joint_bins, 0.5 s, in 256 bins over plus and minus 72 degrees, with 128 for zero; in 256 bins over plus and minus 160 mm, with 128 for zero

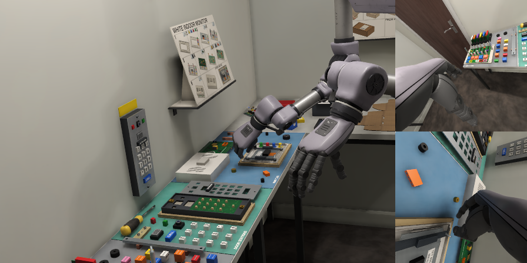R joints -7 -2 75 -40 -44 -1, 391 -358 58, -13 -63 -77, 96 12 -26, 10, tips 15 28 124, 22 63 125, 5 44 74, -11 40 66, -27 38 59. L joints 22 23 85 23 -71 -2, 592 424 283, 0 0 -100, -100 0 0, 96, tips 15 12 123, 26 -105 124, 5 -106 125, -16 -106 122, -40 -102 103. Torso joints 734. Base. Camera 1113 1197 706, -31 -90 -30, -93 36 -11

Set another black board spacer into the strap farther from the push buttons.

130 130 139 179 113 86 29 128 128 128 128 129 128 128 128 128 128 128 128 128 128 128 128 128 128 128 128 128 255 128 128 128 128 128 128 128 128 128 128 128 128 128 128 128 128 128 128 128
